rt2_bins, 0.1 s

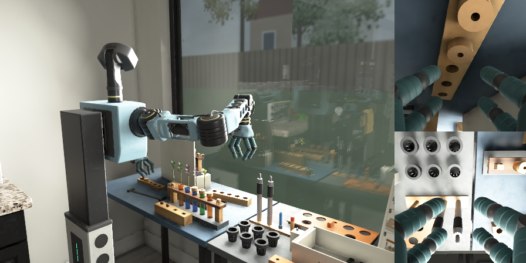R 383 -418 340, 0 0 -100, 0 100 0, 28, tips 18 -23 131, 19 22 131, -19 22 131, -19 -22 131. L 475 388 71, 11 -49 -87, 97 22 0, 39, tips 18 28 131, 19 -28 132, -19 -27 131, -19 28 131. Base. Camera -636 -1184 673, 69 70 -18, 71 -71 -2

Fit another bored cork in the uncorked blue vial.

0 128 128 128 128 128 128 190 128 128 128 128 128 128 128 128 128 128 128 128 128 128 123 128 128 128 166 128 128 128 128 128 128 128 128 128 128 128 128 128 128 128
